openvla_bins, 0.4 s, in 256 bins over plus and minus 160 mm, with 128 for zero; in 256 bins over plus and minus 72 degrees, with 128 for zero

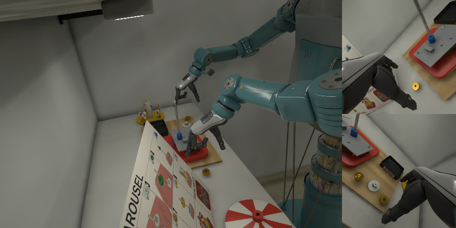R 72 -55 1091, 13 89 44, -97 21 -14, 71, tips 15 -12 123, 15 104 124, 6 44 75. L 107 115 736, 13 89 44, 98 -17 5, 70, tips 15 12 123, 15 -103 125, 6 -43 74. Base. Camera 1338, -13 -89 -44

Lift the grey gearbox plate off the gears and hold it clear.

116 135 96 127 119 123 123 128 143 128 128 115 129 128 128 128 128 117 139 126 147 142 125 128 114 129 128 140 130 128 128 128 128 128 128
